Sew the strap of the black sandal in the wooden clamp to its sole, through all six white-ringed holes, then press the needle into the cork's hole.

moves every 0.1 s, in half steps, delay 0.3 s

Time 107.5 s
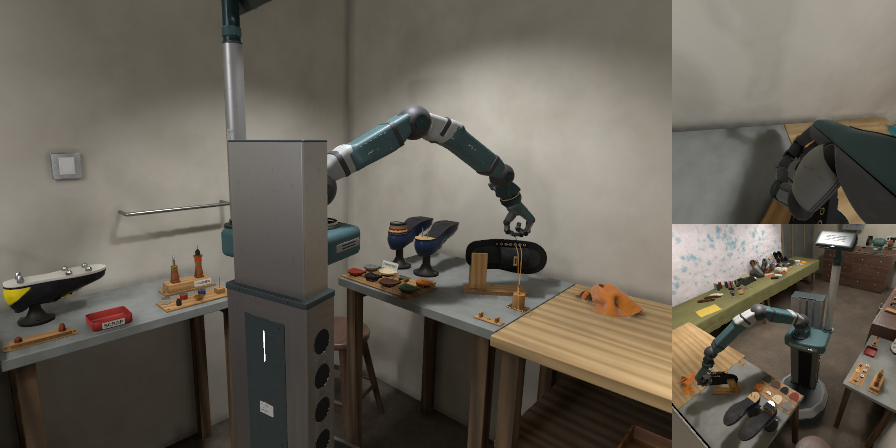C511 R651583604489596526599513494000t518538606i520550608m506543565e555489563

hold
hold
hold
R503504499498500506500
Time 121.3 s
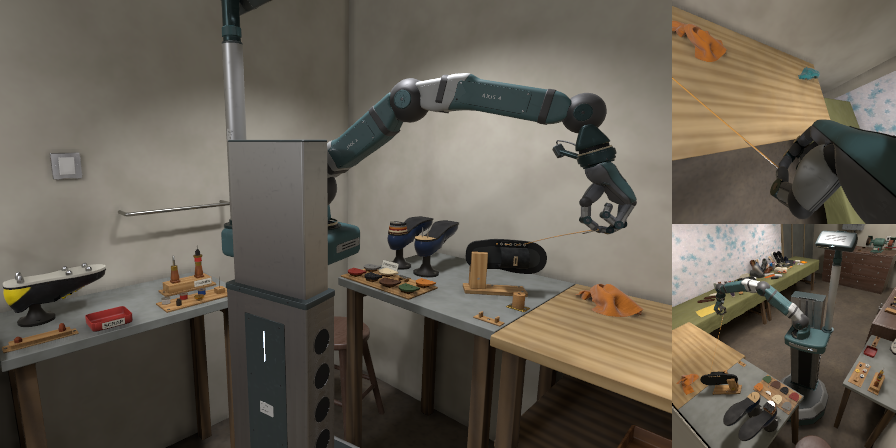C511 R628548455466594492593532481000t518539606i519551608m507545563e543480506

hold
hold
hold
hold
hold
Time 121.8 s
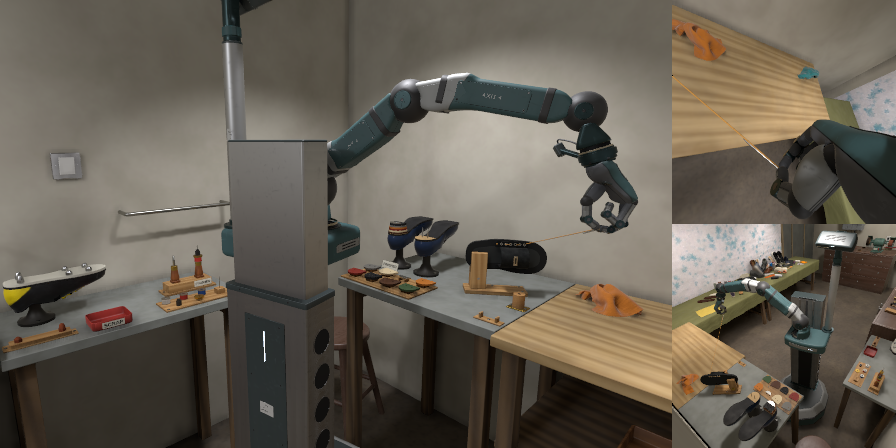C511 R628547454466594492593532482000t518539606i519551608m507545563e543480506

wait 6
R501504517497496498500
R502512537494490494500
R505520563489480491500
R509528582488474490500
R509532596486470489500
R508534602485470486500
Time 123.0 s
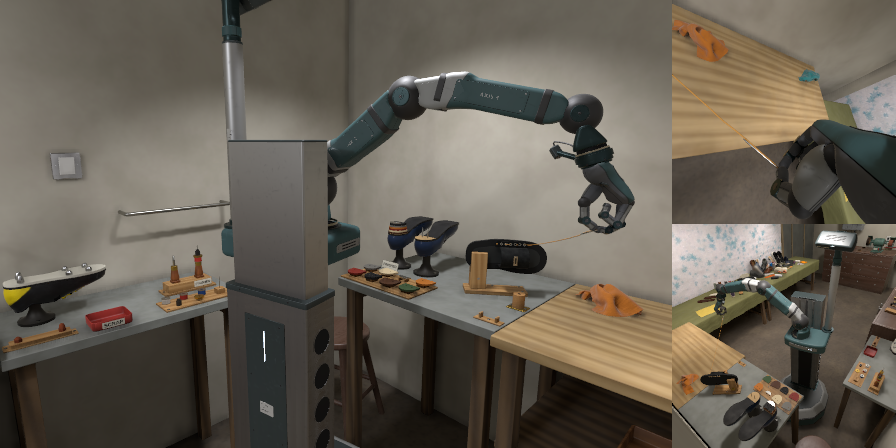C511 R629549459469594488595529485000t518539606i519551608m507545563e540475510

R509536605485468483500
R509536605485468483500
R510536604486468484500
R510536604486470484500
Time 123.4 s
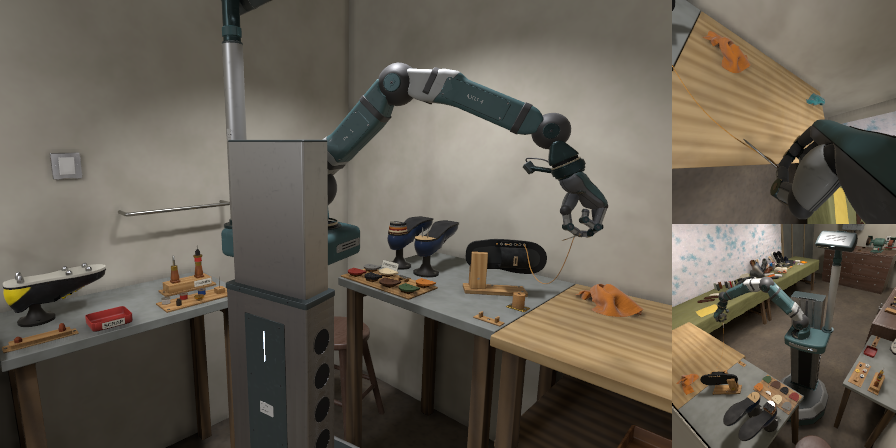C511 R631556477483595473598519504000t518539606i519551608m507545563e535467520

R509538605486470484500
R509536605487468482500
R509538605487470482500
R510538604487470482500
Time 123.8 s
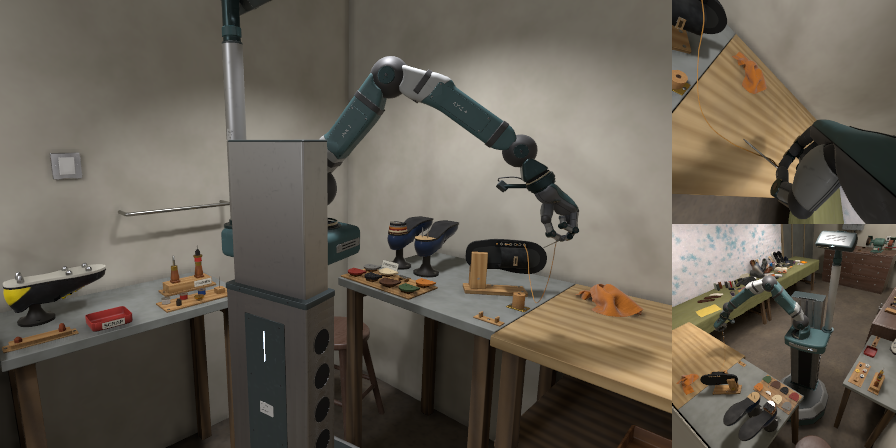C511 R633563497501592461597509524000t518539606i519551608m507545563e533464528

R510538604487470482500
R507538604487470480500
R507538604487470480500
R506538601489472481500
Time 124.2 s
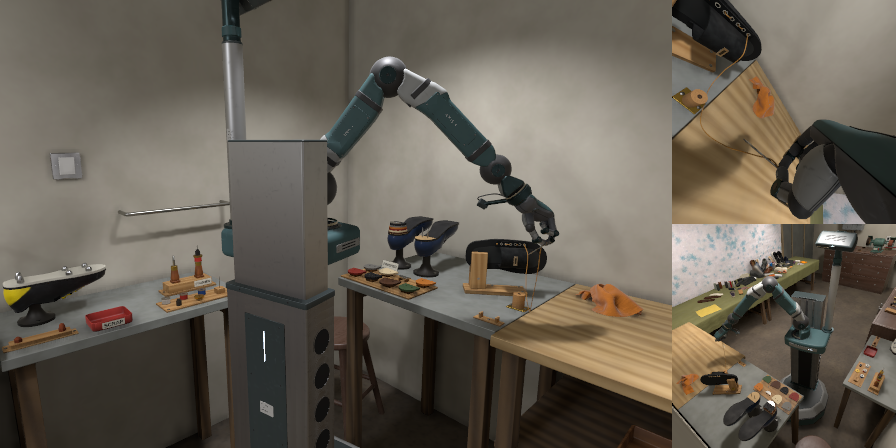C511 R635571518522587455590501544000t518539606i519551608m507545563e535464535

R508536595490474482500
R508534588490476482500
R505526570493480486500
R502518549495488490500
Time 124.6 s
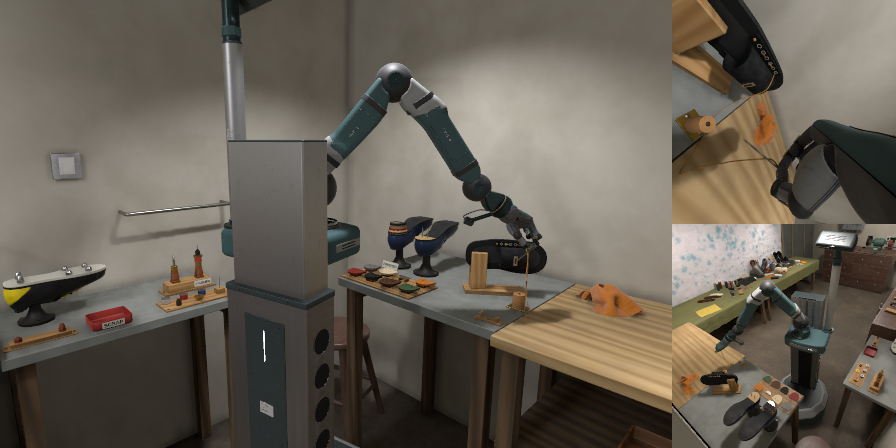C511 R637578538543578454578493562000t518539606i519551608m507545563e540468542

R502508527499494494500
hold
hold
hold
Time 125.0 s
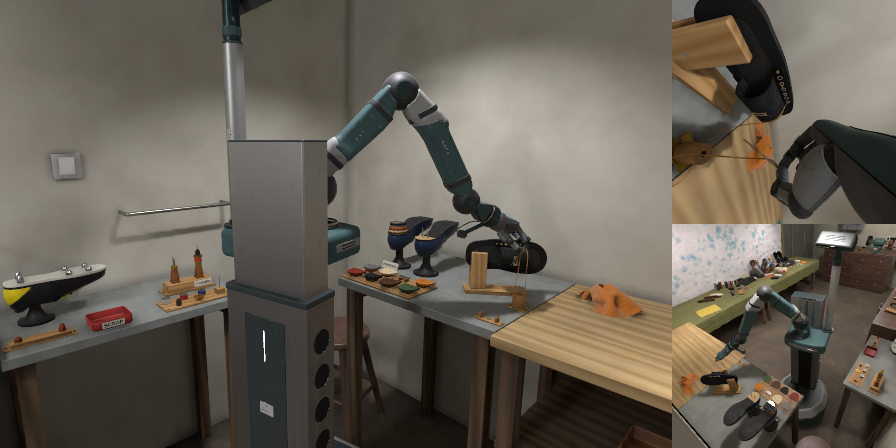C511 R638583550555571457569490571000t518539606i519551608m507545563e544471546

hold
hold
hold
hold
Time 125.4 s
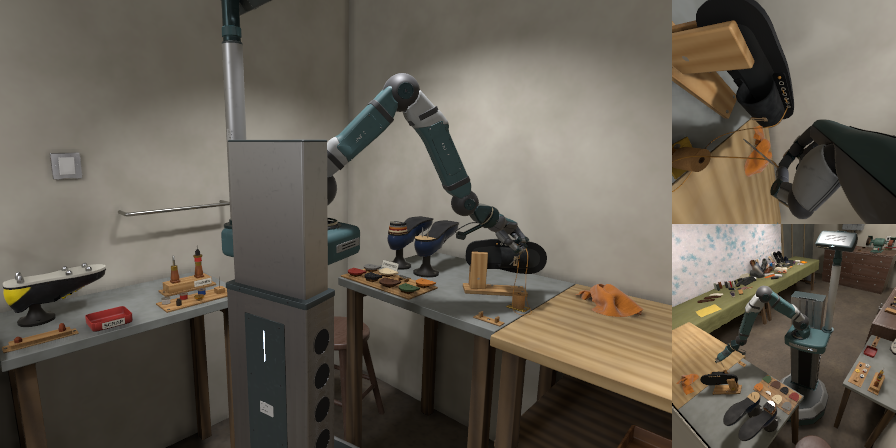C511 R638583551555571457569489572000t518539606i519551608m507545563e544471546

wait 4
R500502500495496497500
R497506501490494494500
R497510501484490488500
R497512501480488483500
R497514501477486480500
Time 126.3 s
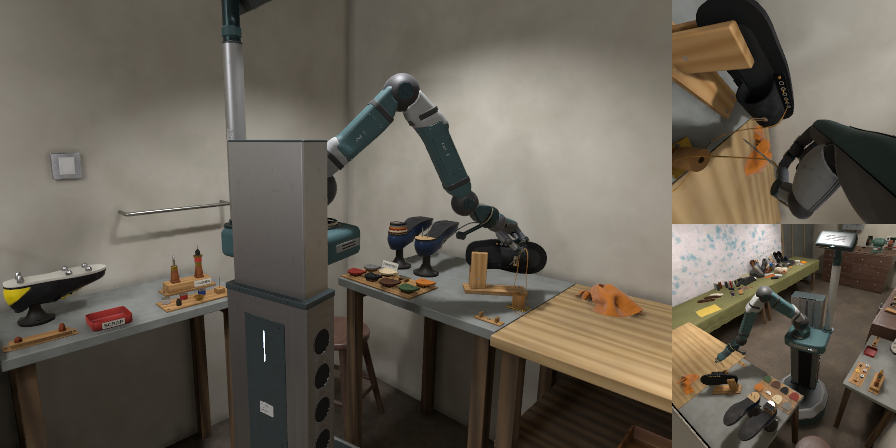C511 R638583551557570456568490573000t518539606i519551608m507545563e544472546

R497514501474486481500
R497516501472486480500
R497516501472488477500
R497516501472488477500
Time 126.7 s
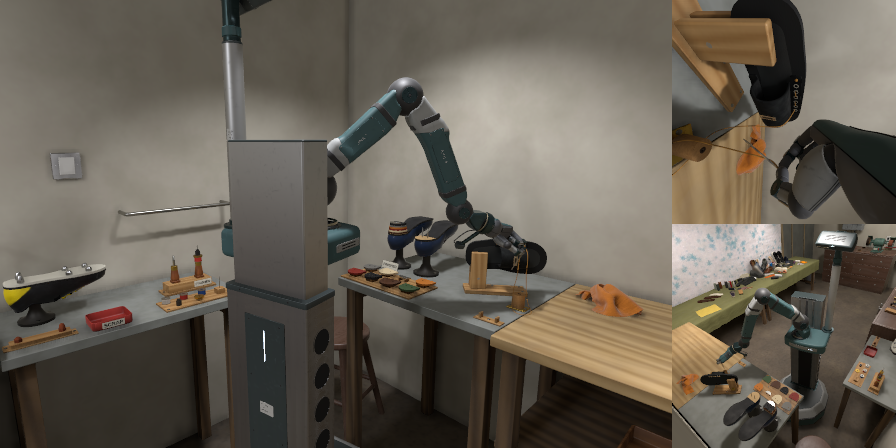C511 R638585551568556453560493579000t518539606i519551608m507545563e548476547

R497516501471490479500
R500514500474492481500
R500514500478494483500
R500522500483496486500
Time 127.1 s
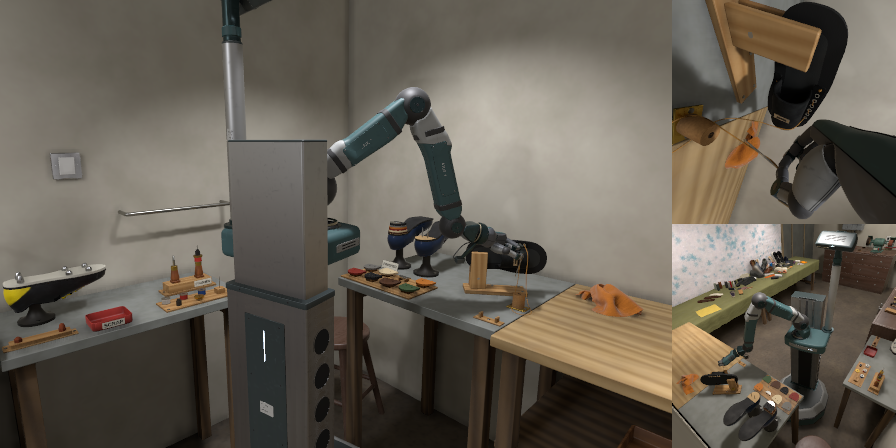C511 R638587551580534450553501585000t518539606i519551608m507545563e554483548

R500530500488498492500
R500536500495498497500
R500532500
R500520500
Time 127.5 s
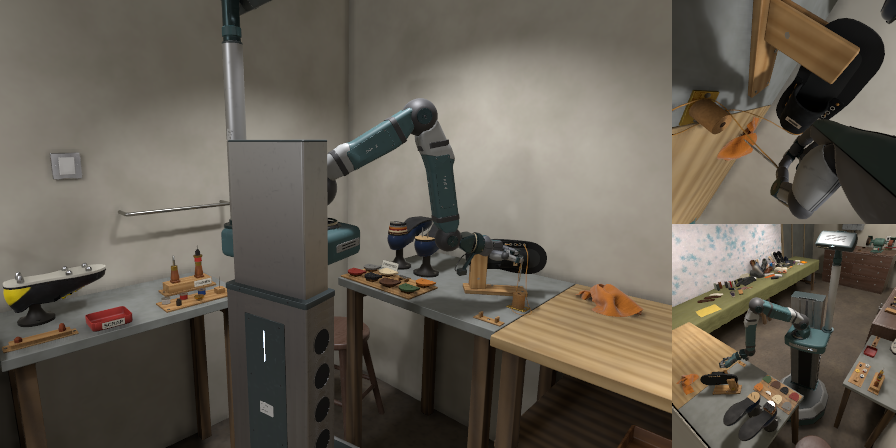C511 R638591551585518450549508587000t518539606i519551608m507545563e559490549

R500508500500500500500
hold
hold
R497506501503500499500
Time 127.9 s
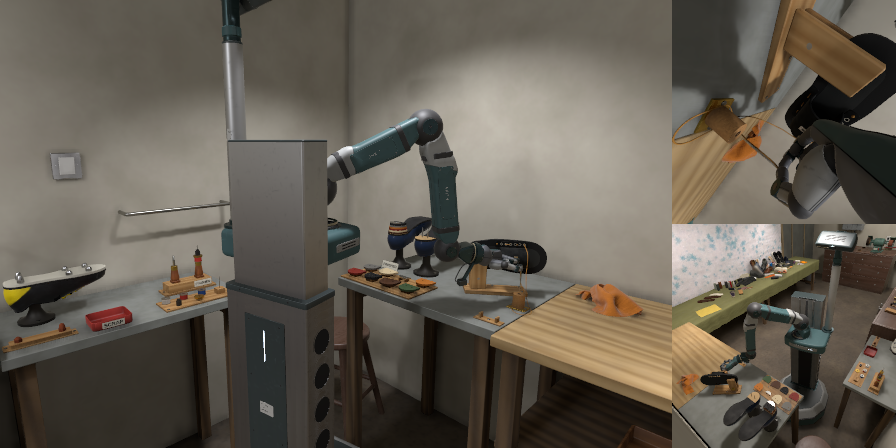C511 R638596551585517450549509587000t518539606i519551608m507545563e561494550

R497510501
R498512499503500499500
R500510500
R500510500
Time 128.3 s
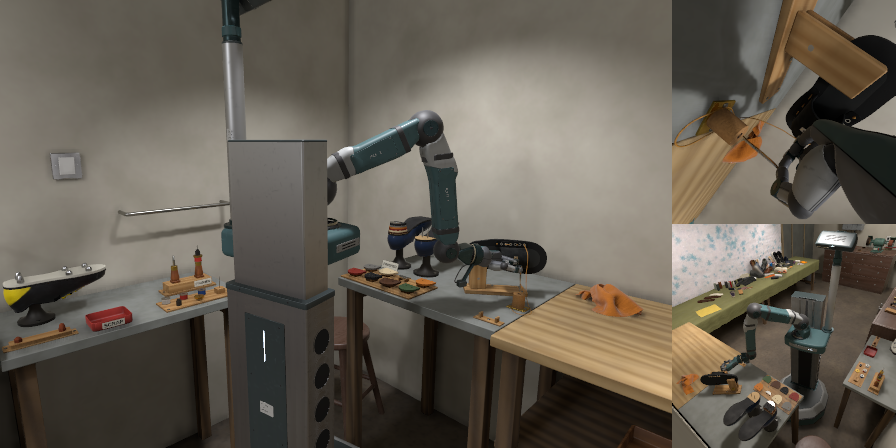C511 R638597551585517450549508587000t518539606i519551608m507545563e562495550

R500508500
hold
hold
hold
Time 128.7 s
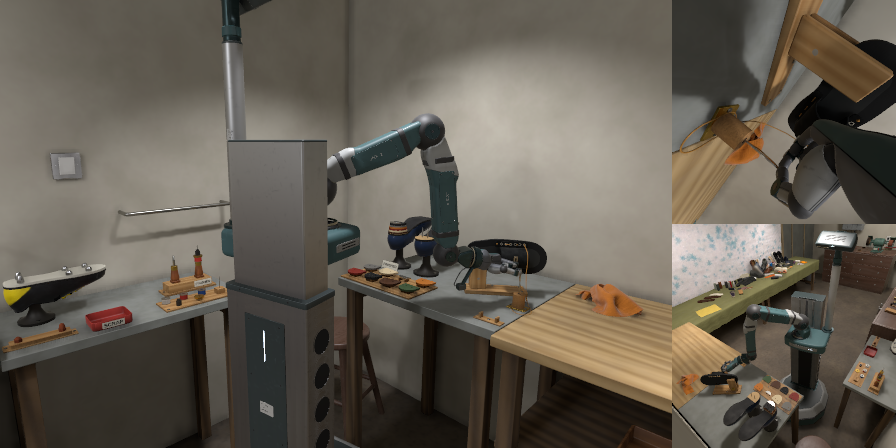C511 R638599551585517450549507587000t518539606i519551608m507545563e563497550

R500508500t501507496i502493495m500499501
R500516500t501512493i502489492
R500518500i503488492
R500514500t502513492
R498514499m500501499
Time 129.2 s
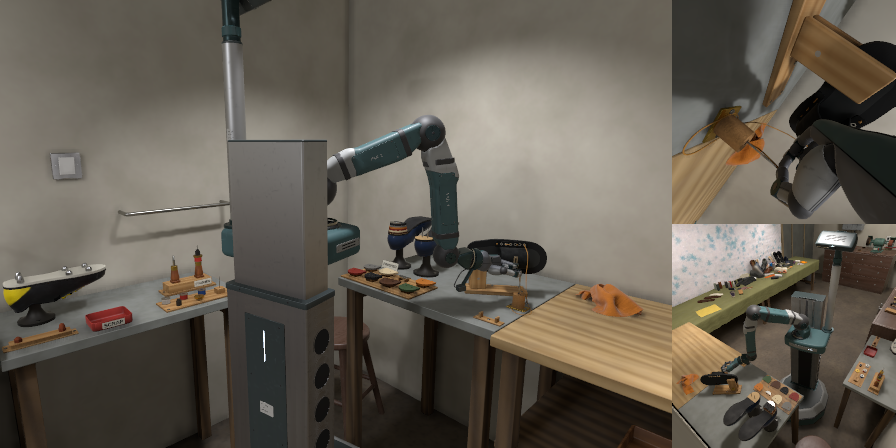C511 R638601551585517450549507587000t518539606i519551608m507545563e563499550

R500516500
R500516500i503487491
hold
hold
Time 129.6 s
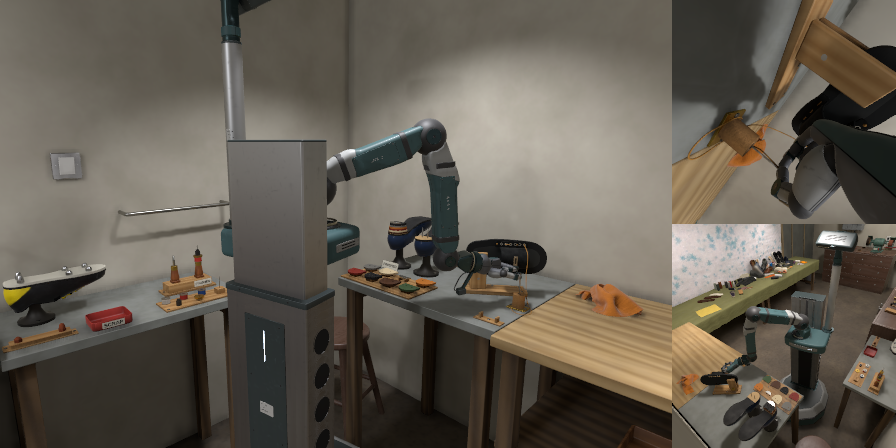C511 R638602551585516450550506587000t517540606i519551608m507545563e564501550

R498510499t503511494i503489493
R498506499t503509495i502491494
R500502500t503508495
R500500500t503507496i502492495
Rt502507496
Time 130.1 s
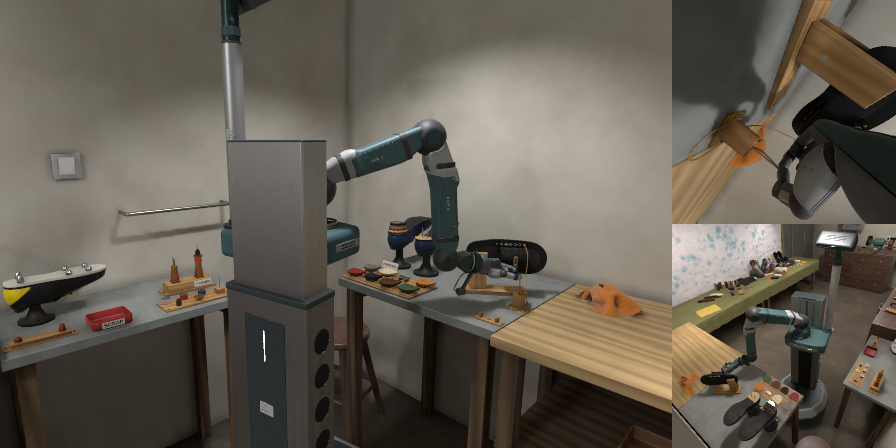C511 R638602551585517450549507587000t516539606i519551608m507545563e564500550

Ri502493496
Rt502506497
R498500499
Rt500505498i496495496
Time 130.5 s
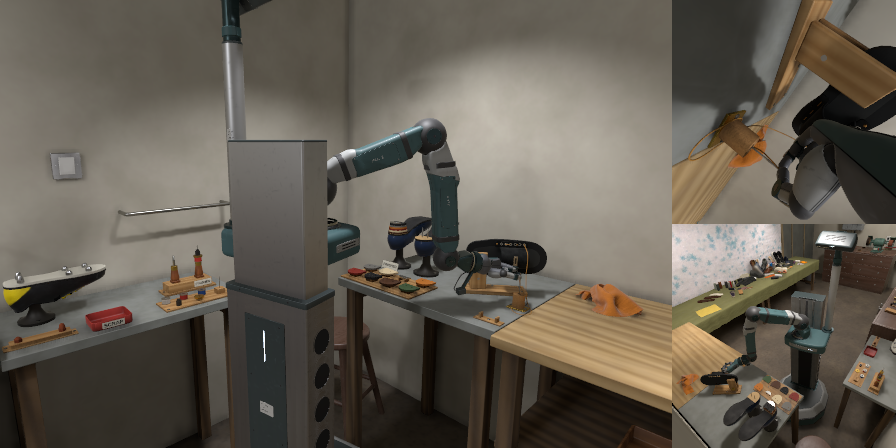C511 R638602551585517450549507587000t517539606i521551609m507545563e564500550

Rt500504498i495496496m500499502
Rm500499503
Rt501505498i499495496
R500498500i500495496m499500500
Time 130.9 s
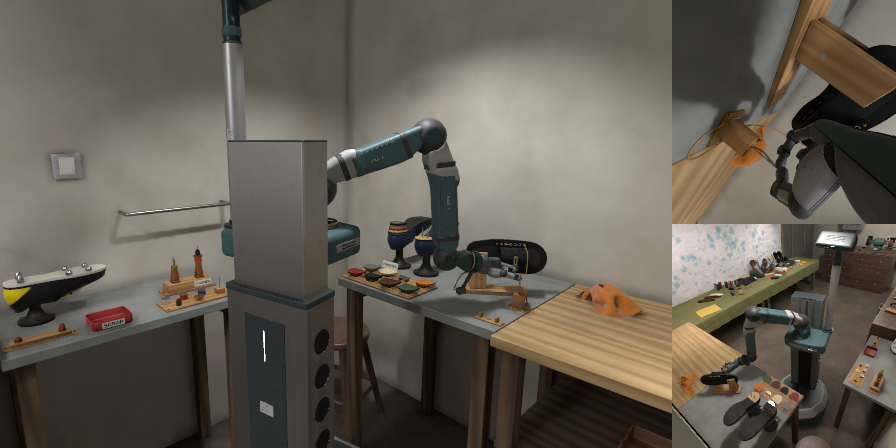C511 R638602551585517450549507587000t517539606i521552609m507545563e564500550

Ri501495497m500501498
hold
hold
Rt501503498i500497497m500499500
R500500500t500496500i499506499m500500502
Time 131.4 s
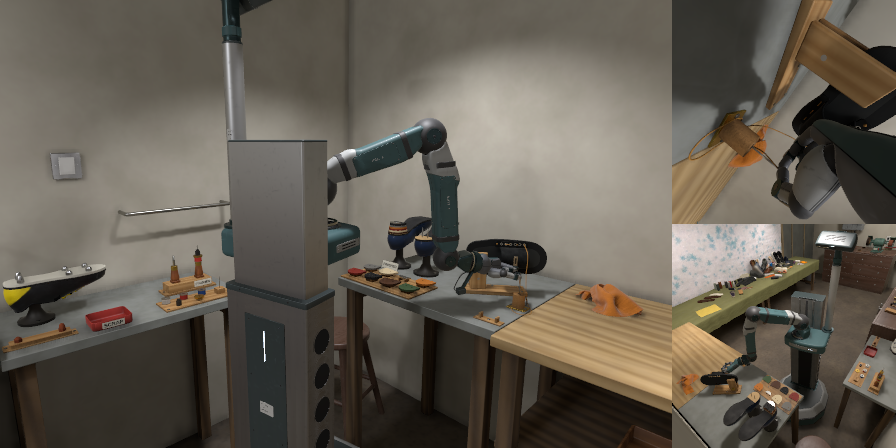C511 R638602551585517450549507587000t517539607i519551608m507545563e564500550

Rt500489500i498515499m500500506
R497502501t500487499i498518500m499499509
R486500507502498501500t500488500
R474498514504498500500m500499505
R465492518504496500500
R465488518505496503500
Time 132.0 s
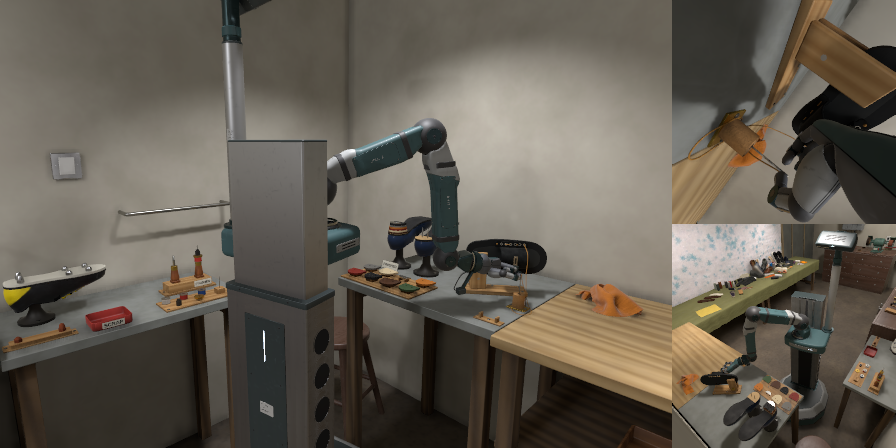C511 R638602551585517450549507587012t517529606i517567607m506544571e564500550

R468476513506498509500
R470464507506500516500
R467444500507502523500
R464430496508504529500
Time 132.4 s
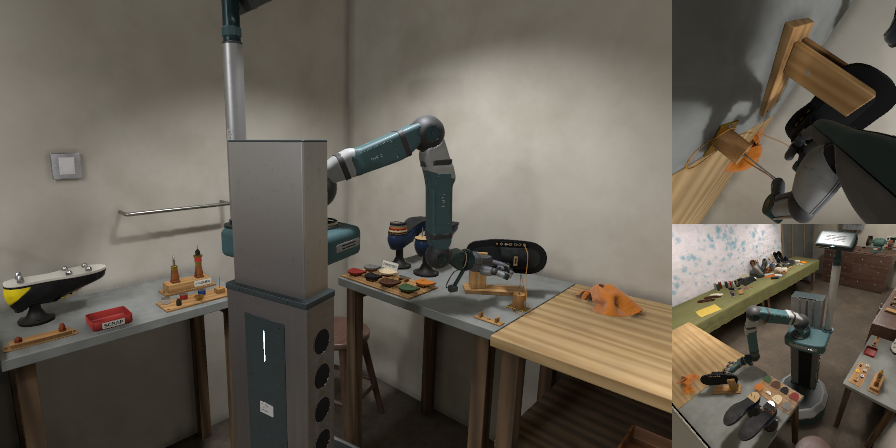C511 R631600555586520453547505588018t517524606i517570607m506543574e561495552

R463422495510506533500
R461420494510506533500
R463424495509508530500
R466432495509508527500
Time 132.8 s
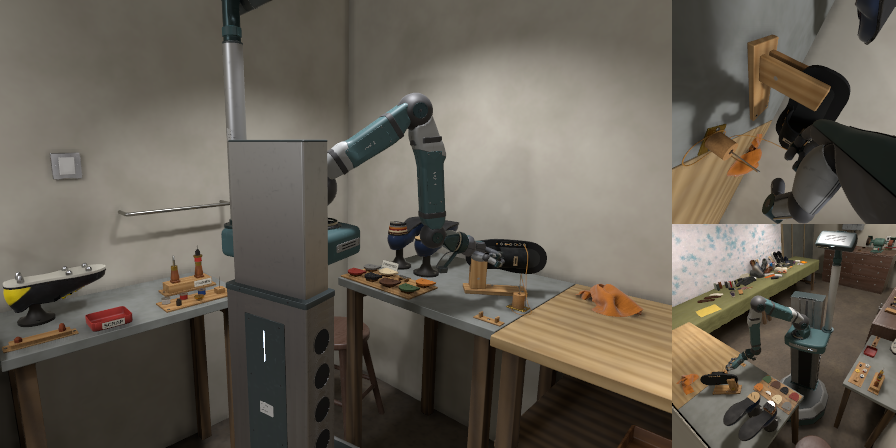C511 R624589555580537453548508588018t517524606i517570607m506543574e546475550

R476450497505506522500
R485466497504504517500
R494482498
hold
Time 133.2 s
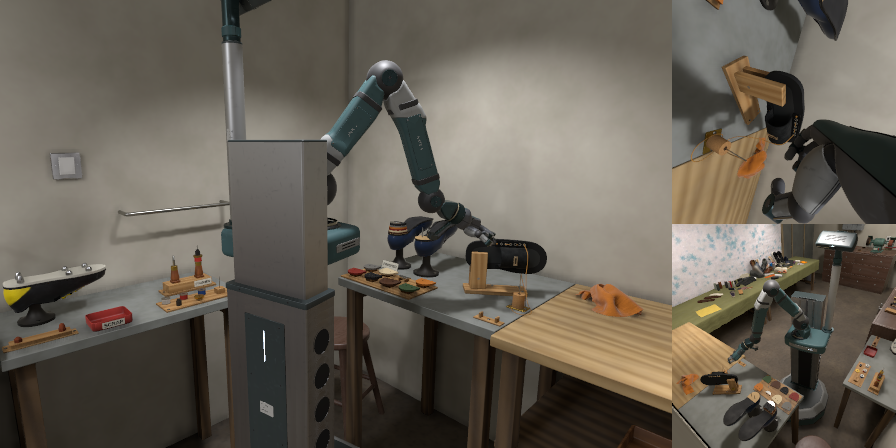C511 R616575554569555452549513586018t517524606i517570607m506543574e527460547

hold
hold
R500500500
hold
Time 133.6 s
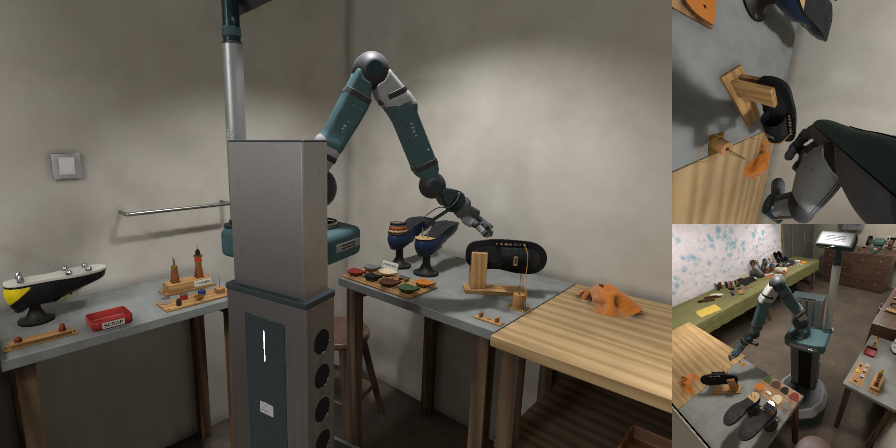C511 R614572554565559452550515585018t517524606i517570607m506543574e523458546

hold
hold
hold
hold
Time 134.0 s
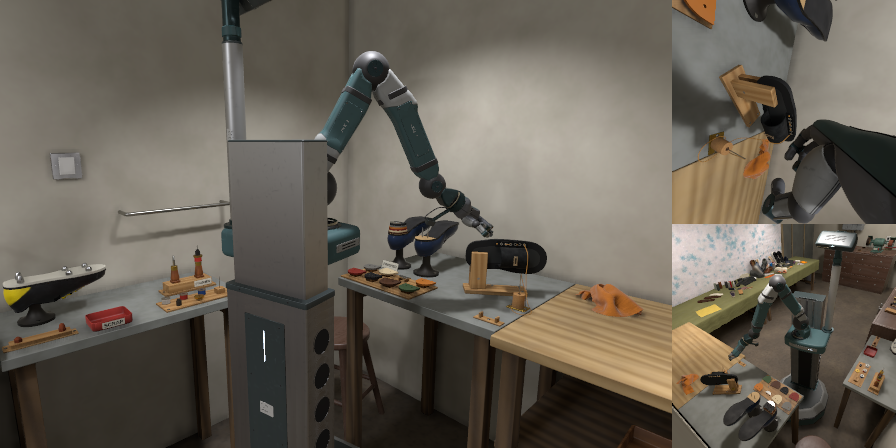C511 R614572554565559452550515585018t517524606i517570607m506543574e523458546

hold
hold
hold
hold
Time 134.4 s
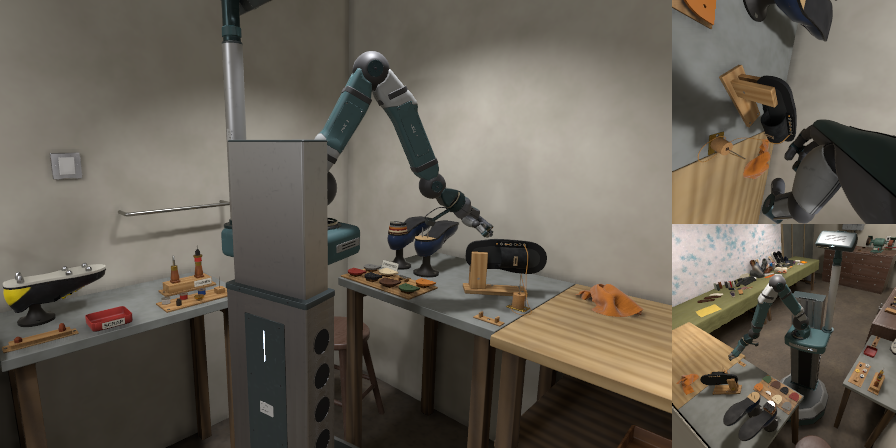C511 R614572554565559452550515585018t517524606i517570607m506543574e523458546

done
